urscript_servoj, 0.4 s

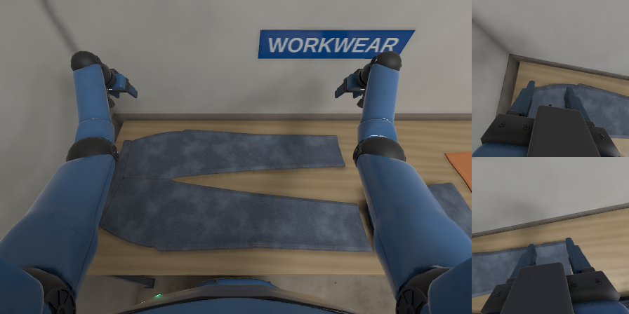R joints 20 58 47 10 -77 -19, 798 -436 1070, 50 0 -87, -1 -100 0, 61. L joints 20 58 47 10 -77 -20, 798 434 1070, 50 0 -86, 0 -100 0, 61. Torso joints 712. Base. Head 0 55. Camera 102 0 1627, 57 0 -82, 0 -100 0
servoj([0.3486, 1.0201, 0.8127, 0.1760, -1.3376, -0.3366]) # right
rq_move(90) # right
servoj([0.3469, 1.0185, 0.8159, 0.1798, -1.3379, -0.3430]) # left
rq_move(90) # left
set_torso([0.712])
set_base([0.000, 0.000, 0.0000])
set_head([0.0000, 0.9584])

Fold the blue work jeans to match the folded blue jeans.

servoj([0.3488, 1.0179, 0.8189, 0.1758, -1.3423, -0.3360]) # right
set_torso([0.671])
set_base([0.000, 0.000, 0.0002])
set_head([0.0020, 0.9585])
